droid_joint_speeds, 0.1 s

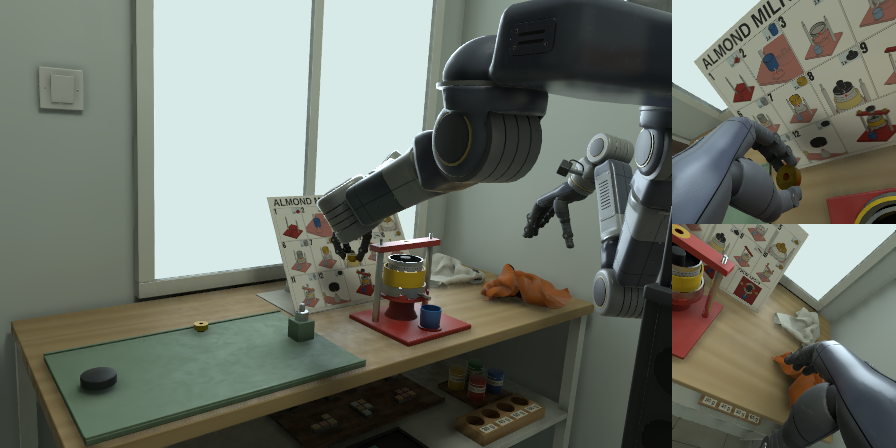R joints 36 27 -2 120 23 -113 -19, 416 -348 222, 0 0 -100, 100 0 0, 96, tips 15 -12 123, 21 106 124, 4 106 125, -13 107 122, -28 104 102. L joints 0 67 -62 55 20 -85 71, 653 34 154, -1 1 -100, -90 -43 0, 21, tips 15 -26 124, 25 -60 126, 5 -63 125, -10 -42 56, -22 -42 51. Torso joints 574. Base. Camera -409 696 452, 85 -49 -18, -49 -87 6

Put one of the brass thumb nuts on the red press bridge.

[0.00, -0.01, 0.00, 0.00, 0.00, 0.01, -0.01, 0.00, 0.000, 0.000, 0.000, 0.000, 0.000, 0.000, 0.000, 0.000, 0.000, 0.000, 0.000, 0.000, 0.000, 0.000, 0.000, -0.58, 0.35, 0.08, -0.38, 0.09, -0.28, 0.21, 0.94, 0.000, 0.000, 0.000, 0.000, 0.000, 0.000, 0.000, 0.000, 0.000, 0.000, 0.000, 0.000, 0.000, 0.000, 0.000, 0.003, 0.000, 0.000, 0.00]
